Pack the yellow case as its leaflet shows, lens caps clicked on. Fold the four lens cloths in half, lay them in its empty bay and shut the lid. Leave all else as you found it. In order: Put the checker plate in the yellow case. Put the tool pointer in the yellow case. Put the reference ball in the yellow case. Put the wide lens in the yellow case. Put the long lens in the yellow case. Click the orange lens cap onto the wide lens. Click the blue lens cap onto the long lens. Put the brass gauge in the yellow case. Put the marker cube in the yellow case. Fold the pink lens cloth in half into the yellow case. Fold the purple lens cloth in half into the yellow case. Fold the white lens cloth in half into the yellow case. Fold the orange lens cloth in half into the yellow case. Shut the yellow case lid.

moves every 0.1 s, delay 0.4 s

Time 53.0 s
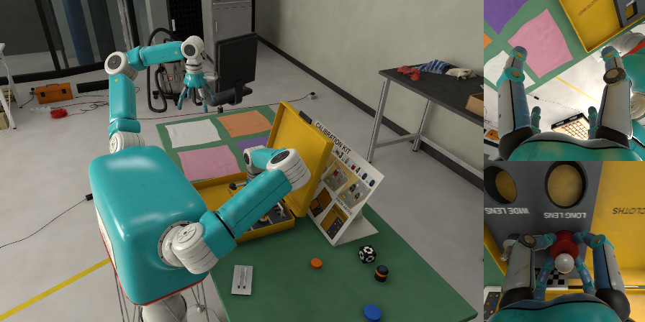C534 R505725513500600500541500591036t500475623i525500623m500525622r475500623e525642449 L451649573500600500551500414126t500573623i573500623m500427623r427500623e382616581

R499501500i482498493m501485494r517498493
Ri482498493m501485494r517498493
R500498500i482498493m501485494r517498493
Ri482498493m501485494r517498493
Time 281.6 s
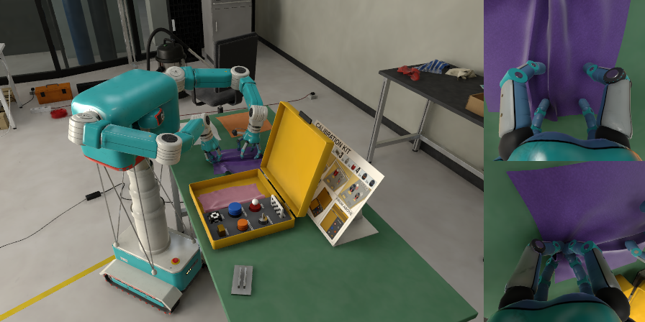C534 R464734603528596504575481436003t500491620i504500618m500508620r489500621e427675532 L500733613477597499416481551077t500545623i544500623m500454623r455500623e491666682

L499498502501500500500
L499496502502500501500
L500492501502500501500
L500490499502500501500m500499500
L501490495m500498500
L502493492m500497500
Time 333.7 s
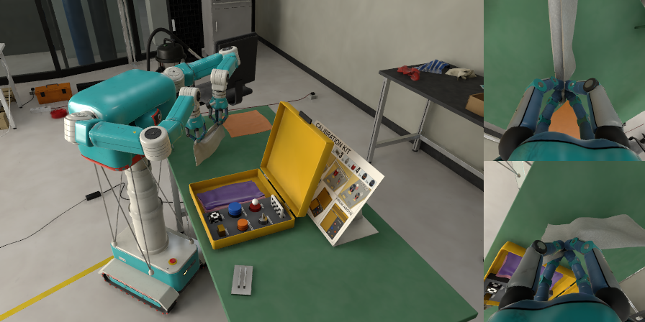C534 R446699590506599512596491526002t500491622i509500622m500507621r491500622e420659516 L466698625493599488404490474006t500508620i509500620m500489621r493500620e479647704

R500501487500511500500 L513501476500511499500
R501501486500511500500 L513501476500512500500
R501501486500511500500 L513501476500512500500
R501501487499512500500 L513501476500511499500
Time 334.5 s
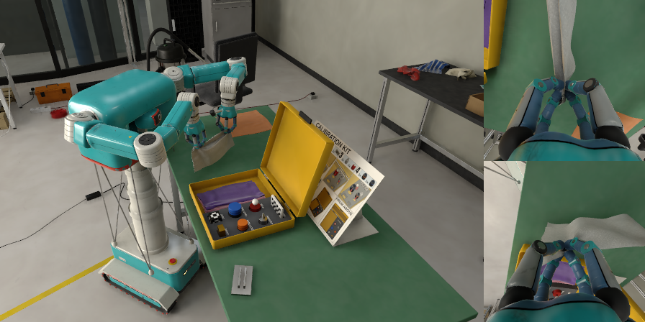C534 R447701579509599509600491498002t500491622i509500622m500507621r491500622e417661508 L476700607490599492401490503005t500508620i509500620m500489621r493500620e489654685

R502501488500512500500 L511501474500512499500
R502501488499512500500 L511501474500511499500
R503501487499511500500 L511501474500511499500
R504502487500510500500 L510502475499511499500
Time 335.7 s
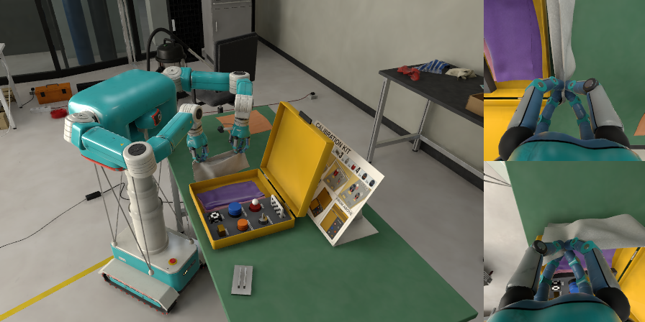C534 R452706560511599503591491459002t500491623i509500622m500506621r491500622e411663497 L490706574489599496410492542005t500508620i509500620m500489621r493500620e491659650

R507510481 L507509481498500499500
R506509482498500499500 L506509482498500499500
R506508484 L506509484498500499500
R505508484498500499500 L506508484498500499500
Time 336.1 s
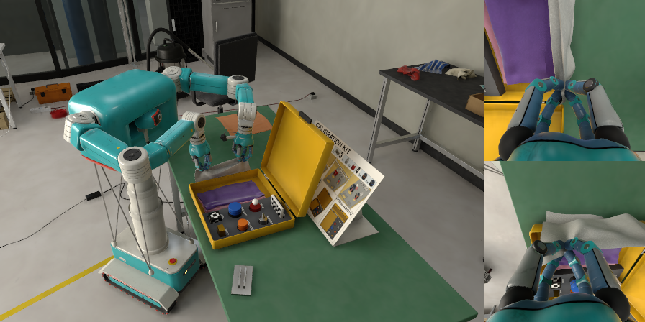C534 R456710551511599501591490459002t500491623i509500622m500506621r491500622e407666493 L493710566489599494410493542005t500508620i509500620m500489621r493500620e490662642

R505509484 L506508484498500499500
R505509484498500499500 L506508484498500499500
R505509484 L506509485498500499500
R505509484498500499500 L505509485498500499500
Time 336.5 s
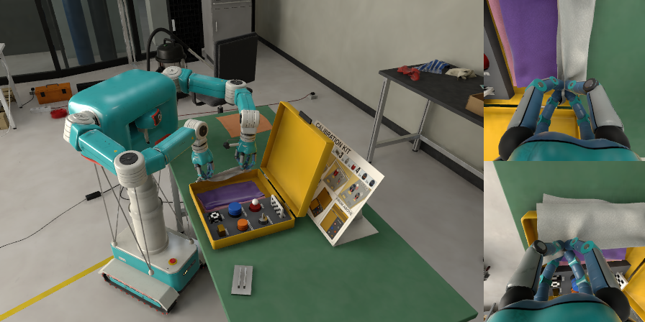C534 R458714544512599499590488459002t500491623i509500622m500506621r491500622e404667490 L496714559490599492410494542005t500508620i509500620m500489621r493500620e487664635

R505508486 L505508486
R504507488 L505507488499500499500
R504506489499500499500 L504506489498500499500
R503507489498500499500 L503507489
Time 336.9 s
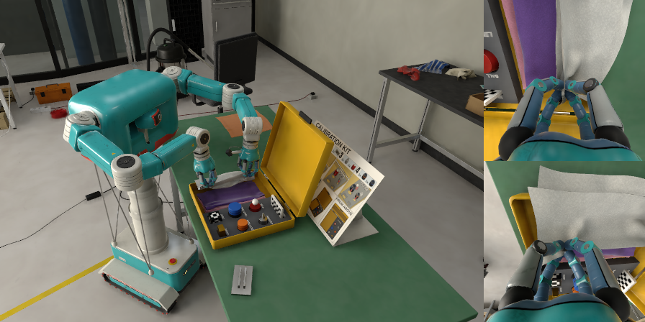C534 R461719536514599497590486459002t500491623i509500622m500506621r491500622e402669487 L499719551491599489410496543005t500508620i509500620m500489621r493500620e484666627

R503507489 L504507490499500499500
R503507489499500500500 L504506490499500499500
R503506491 L503505491
R502505493499500499500 L502504492499500499500
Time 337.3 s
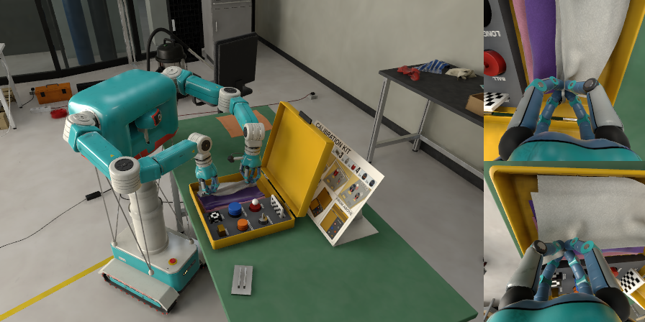C534 R463723531515599495590485460002t500491623i509500623m500506621r491500622e401671486 L501723545492599487410498543005t500508620i509500620m500489621r493500620e480667621

R501503494 L502503495499500499500
R501501496499500500500 L501502497
R500500498 L500500498
hold
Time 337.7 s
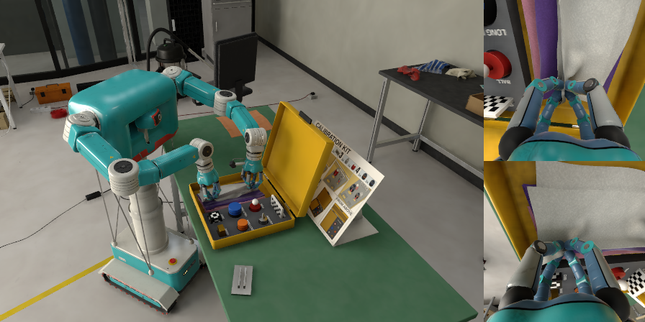C534 R465727526515599494590484460002t500491623i509500623m500506621r491500622e399672485 L502726541492599486409499542005t500508620i509500620m500489621r493500620e475668614

hold
hold
hold
hold
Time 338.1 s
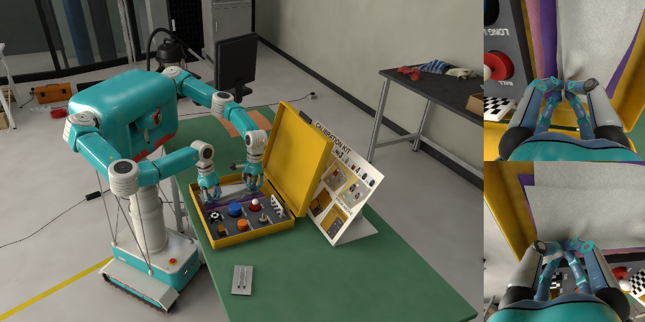C534 R465728525515599493590483460002t500491623i509500623m500506621r491500622e399673485 L503728539493599485410500543005t500508620i509500620m500489621r493500620e473669611

Rt500514491i479500486m500482487r520500487
Rt500513492i481500488m500483489r518500489 L500499500499500500500t500490494m500518489
R500498500499500500500t500509495i486500492m500488493r513500493 Li483500490m500517490r515500491
Rt500501498i497500497m500499498r503500498 L500498500t500491495i484500490m500516490
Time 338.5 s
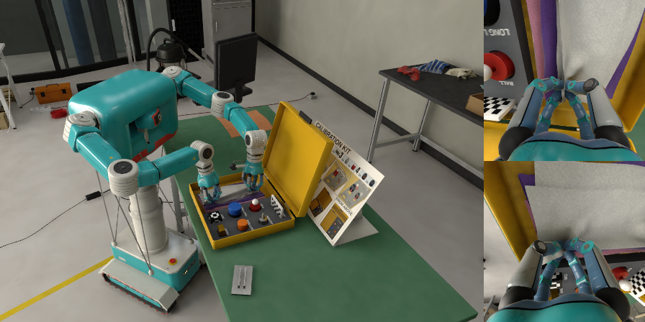C534 R465728525515599493590483460002t500491623i509500623m500506621r491500622e399673485 L503727539493599485410500543005t500508620i509500620m500489621r493500620e473669611

R500499500499500499500t500495500i504500500m500507501r496500501 L500498500499500500500t500494497i489500494m500512493r510500494
R499499499t500494500i505500500m500508501r494500501 Lt500503501i500500499m500502499r499500500
Rt500492501i507500501m500510502r491500502 L499499500499500499500t500508502i507500502m500495502r491500503
R500498500499500500500r494500501 L499498500t500510502i509500502m500493502r490500503
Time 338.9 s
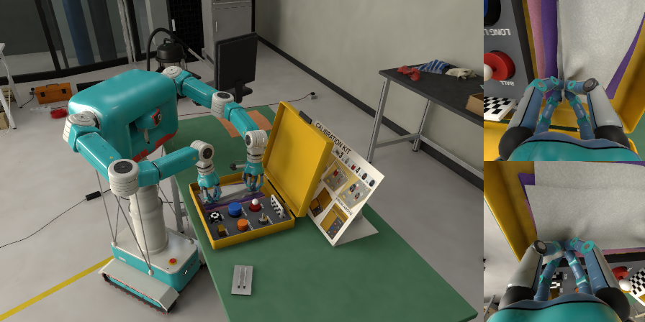C534 R465728525515599492590483460002t500491623i509500623m500507622r491500622e399672485 L503728539493599484410500543005t500508620i509500620m500489621r493500620e473669611

R500498500t500496500i505500500m500506500r495500500 L500498500t500510502i510500503m500491502r487500503
Rt500497500i504500500m500504500r496500500 L500498499499500500500t500505501m500494501r493500502
R499498499499500499500t500496500i504500500m500504500r495500500 L499497499t500504500i505500500m500495500r495500500
R500497499t500496500i504500500m500504500 L499497499499500499500t500503500i504500500m500497500r497500500
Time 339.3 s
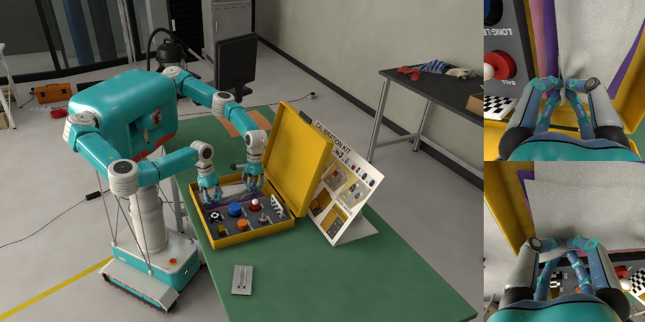C534 R465728524516598491590482460019t500484623i516500623m500516623r484500623e399672485 L503728538494598483410501543013t500513622i512500621m500487622r489500621e473669612

R500496498498500499500t500496500i505500500m500504500r495500500 L500496498498500499500t500504500i505500500m500496500r496500500
R501495497497500499500t500496500m500504500 L500495498497500499500m500496500r496500500
R501493497497500499500t500496500i505500500m500505500r495500500e502492500 L500494497497500499500t500505500i505500500m500495500r495500500
R501492497497500499500t500496500i504500500r496500500 L501493497497500499500t500503500i503500500
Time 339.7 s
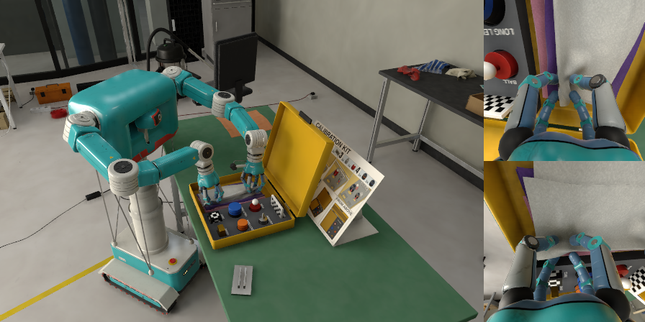C534 R466728524516598490590481461027t500480623i520500623m500520623r480500623e399672485 L503727538494598482409502542027t500520623i520500623m500480623r480500624e473669612

R500492497 L501491497498500499500t500503500i503500500m500497500r497500500
R500491497498500499500 L501490497498500499500
R501490497498500499500 L500490497498500499500
R501490498498500499500 L500490498498500499500
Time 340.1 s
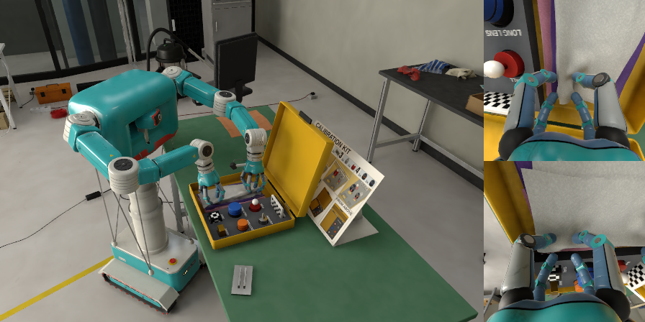C534 R466726522517597486590478462038t500474623i525500623m500526623r475500623e400670485 L504726537495598478410505542038t500526623i525500623m500475623r475500623e475669614

R500490498498500499500 L500490498498500499500
R500490498498500499500 L500490498498500499500
R500490498498500499500 L501490498
R500491499 L501491499498500500500
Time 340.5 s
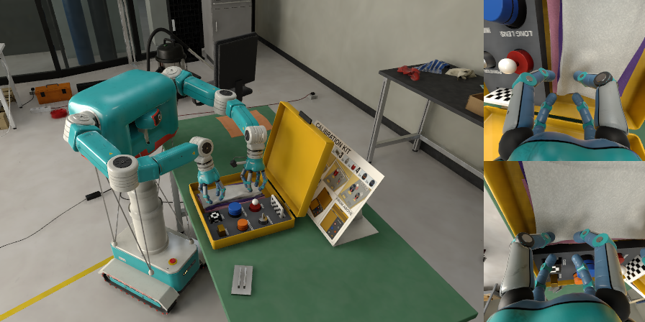C534 R467722521519597483590476462042t500472623i527500623m500527623r472500623e400668485 L504722535496597475410507542042t500527623i528500623m500473623r473500623e475667614

R500494499499500500500 L499494499
hold
L499498500
hold
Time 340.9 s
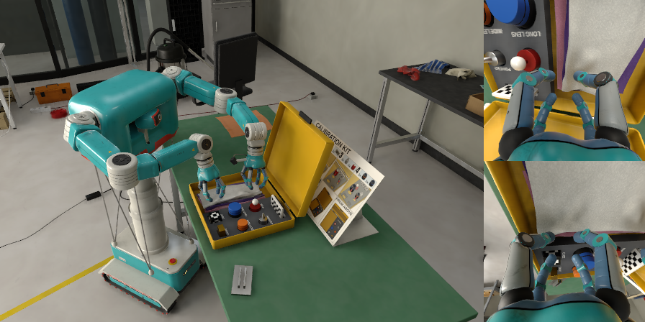C534 R467719520520596481589474463042t500472623i527500623m500527623r472500623e400666485 L505719534497596473410509542042t500527623i528500623m500473623r473500623e476666615

R499497501i501500500m500501500r499500500 L499497501t500501500m500499500r499500500
R498493504501500500500 L498493503501500500500
R497487507502501500500t500499500i502500500m500502500r498500500 L497487506502500500500t500502500i502500500m500498500r498500500
R495480511503501501500r499500500 L495480510503500501500t500501500
R494475515504500501500t500498500i502500500m500502500r498500500 L493476514504499501500t500502500i502500500m500498500r498500500
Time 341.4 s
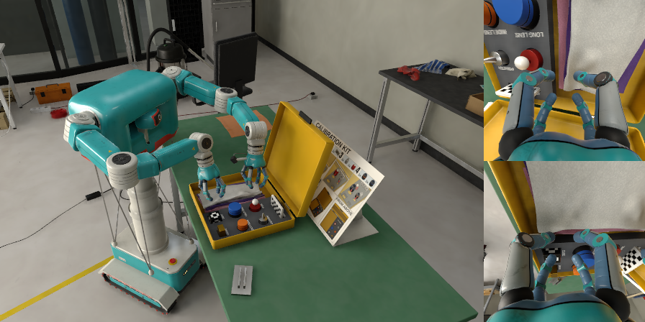C534 R467718519520596480589474463042t500472623i527500623m500527623r472500623e400665485 L505718534497596472410509542042t500527623i528500623m500473623r473500623e476665615

R492474522506498501500 L490474523505498502500t500501500
R489477528506496502500t500498500 L487476532505496502500t500501500i501500500
R489481532505494503500i501500500m500501500 L485481539505494503500t500501500i501500500
R488485534505493503500i501500500m500501500r499500500 L483486541505493503500i502500500m500499500r499500500
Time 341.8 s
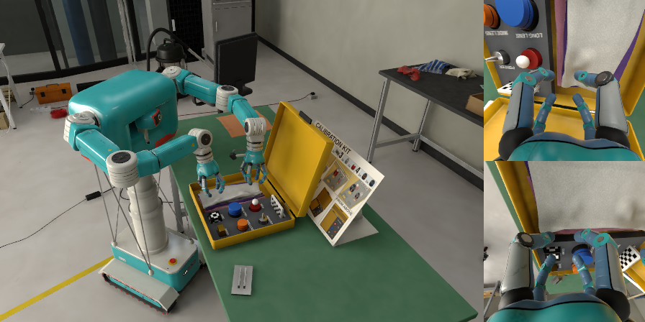C534 R466713522519597482589476462044t500472623i529500623m500529623r471500623e400663485 L504713536496597475410508542045t500529623i529500623m500471623r471500623e478663617

R488487533505494502500t500499500m500501500 L483487541505493503500t500501500i501500500
R488487533505494502500t500499500i501500500m500501500r499500500 L483487541505493503500t500501500i501500500m500499500r499500500
R489488532505492503500m500501500 L483488543505493503500
R490491531505491503500t500499500i501500500m500501500r499500500e508496510 L484491543505492503500t500501500i501500500m500499500r499500500
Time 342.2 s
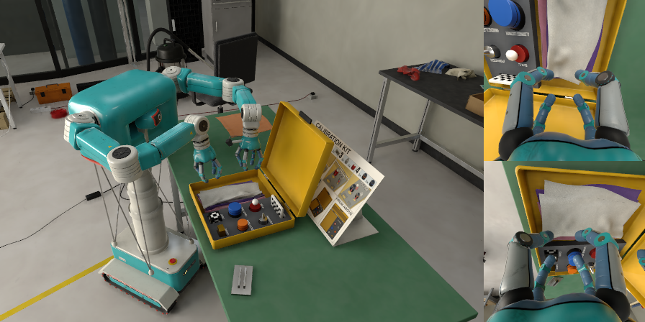C534 R463705532517598490591480464047t500470623i530500623m500530623r470500623e403660487 L500705547496598480408504538047t500530623i530500623m500470624r470500623e485658630

R493494529505489502500m500501500 L485494543505489504500
R494497527505487502500t500499500i501500500m500501500r499500500 L485497544504487505500t500501500i501500500m500499500r499500500
R496498526505486502500 L486498545503486505500
R497499526505485502500 L486499544503485504500
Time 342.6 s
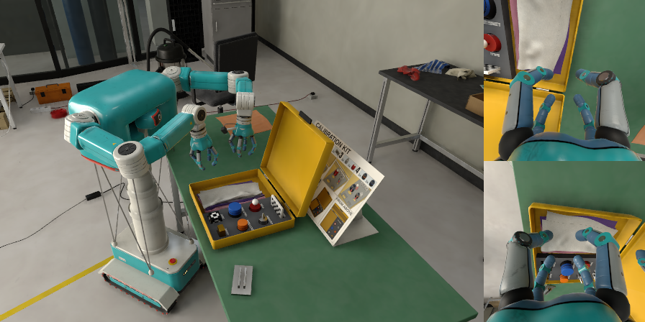C534 R458700546514599499595486472049t500469623i531500623m500531623r469500623e407659491 L493700565494599487404498528049t500531623i531500623m500469624r469500624e491656646

R498500528504486502500 L485500543503486504500
R499501529504487502500 L485501543502487504500
R500501527503488501500 L487501539501488504500
R500500522503490500500 L489500532500490504500
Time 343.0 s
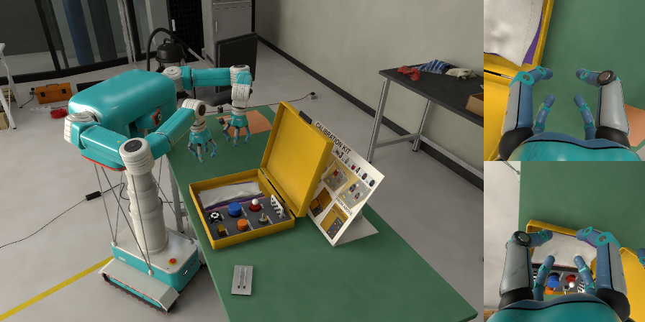C534 R456698558510599508599491488051t500468623i532500623m500532623r468500623e410659496 L487698584490599492401491512051t500532623i532500624m500468624r468500624e492655663

R500500516502493500500 L491500523500492503500
R500500511502495500500 L494499516500495502500
R500500506 L497499508
L498499503
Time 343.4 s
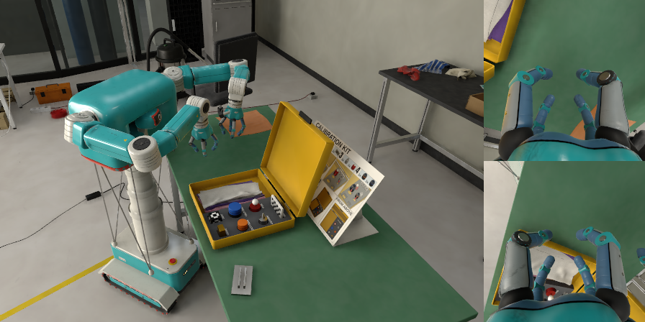C534 R455699572504599516599494510052t500467623i532500623m500532623r468500623e415661503 L481699604486599492402485489051t500533623i532500624m500468624r468500624e490654681

R499499500500500500500
hold
hold
B500500505
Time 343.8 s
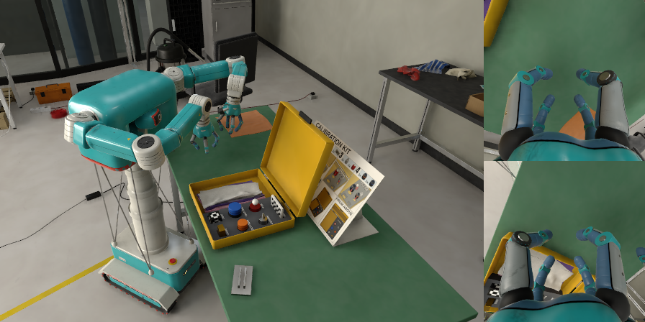C534 R456699577503598519598494518052t500467623i532500623m500532623r468500623e416662506 L479699612483598490404482481051t500533623i532500624m500468624r468500624e487654689

B500500513
R499498501 L499498500500499500500 B499500524
R499498502 L499498501 B499501534
L499499502 B499502543
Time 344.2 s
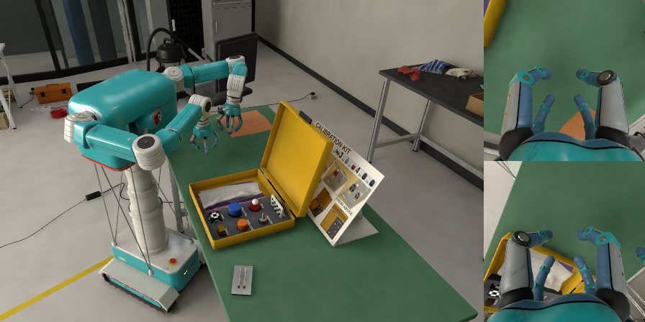C534 R456699577503598519598494518052t500467623i532500623m500532623r468500623e416662506 L479699612483598491404482481051t500533623i532500624m500468624r468500624e487654689

B499503551
B498505559
R499499501 L499498501 B498507564
R499498501 B498509570
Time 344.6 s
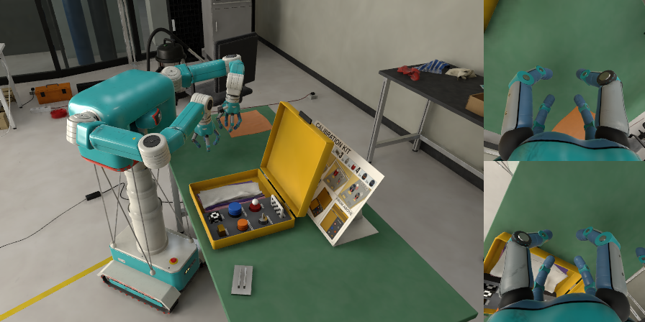C534 R457699582502598519597494524052t500467623i532500623m500532623r468500623e422662509 L478699618484598490405482474051t500533623i532500624m500468624r468500624e481654696

B498511575
B498513577
B498516577
R500499500500499500500 B497519576
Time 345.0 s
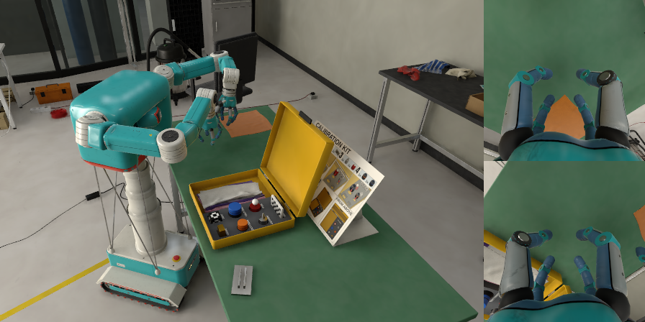C534 R459699593499598519593494537052t500467623i532500623m500532623r468500623e436662518 L474699632485598487410482461051t500533623i532500624m500468624r468500624e464654712

B497522576
R499499500500500500500 L499499500 B497525577
R499499501 B497528572
B496531563
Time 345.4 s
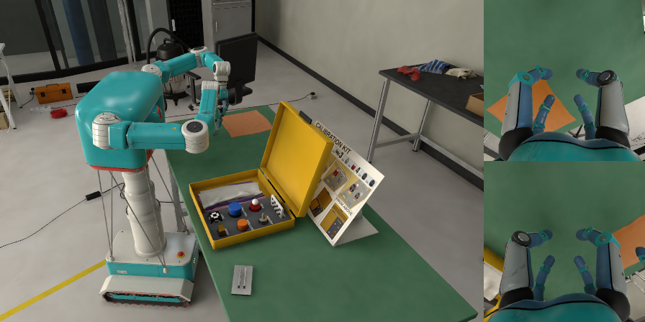C534 R458699614494598519580494560052t500467623i532500623m500532623r468500623e455662534 L463699656489598484423482439051t500533623i532500624m500468624r468500624e437654729

B496534559
B495536558
L500499502 B495539549
B495541544
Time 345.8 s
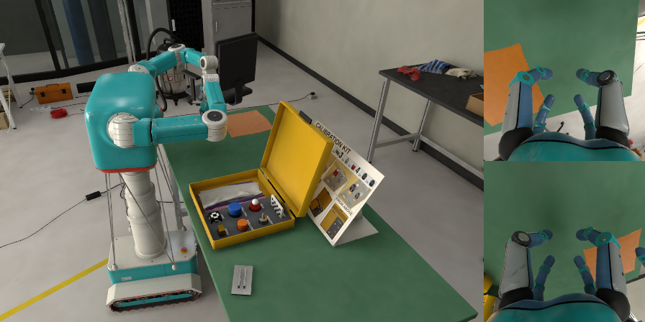C534 R455699631490598517565494576052t500467623i532500623m500532623r468500623e470662554 L451699673493598482437482424051t500533623i532500624m500468624r468500624e406654739

B496542538
B496544528
L500499499 B497545522
B498545519
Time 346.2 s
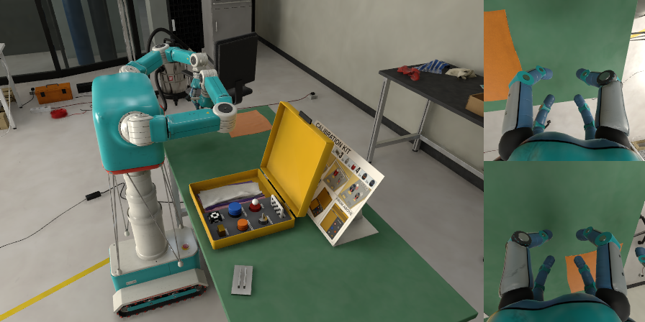C534 R450699645487598514550494587052t500467623i532500623m500532623r468500623e478662569 L438699685496598481453481414051t500533623i532500624m500468624r468500624e384654741

R498498499
hold
L501499499
hold
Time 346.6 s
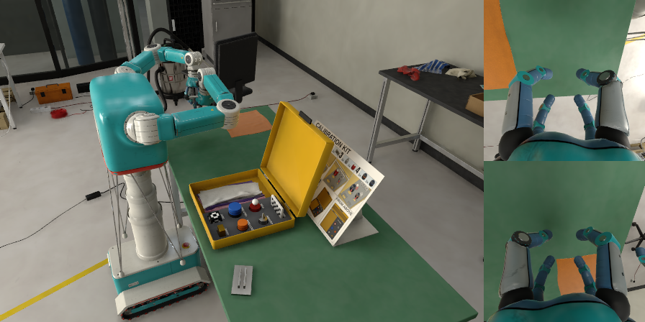C534 R447699649486598514544494590052t500467623i532500623m500532623r468500623e480662576 L432699689497598481459481411051t500533623i532500624m500468624r468500624e374654741

hold
hold
hold
hold
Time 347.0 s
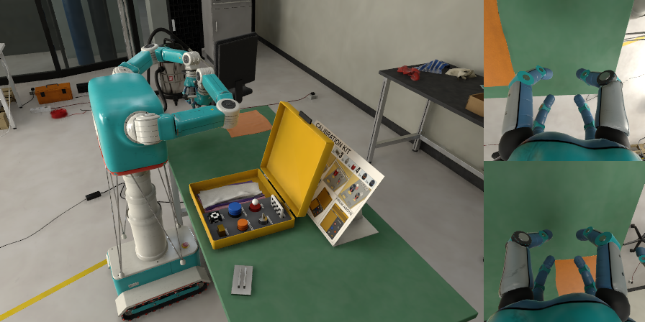C534 R445699650486598513543494590052t500467623i532500623m500532623r468500623e479662577 L431699689498598481460482410051t500533623i532500624m500468624r468500624e372654741

hold
R504501502 L504501502500500499500 B500500500
R509504506501500499500i501500500m500501500r499500500 L509504504t500501500i501500500m500499500r499500500
R511507510502500498500 L512507508500500498500
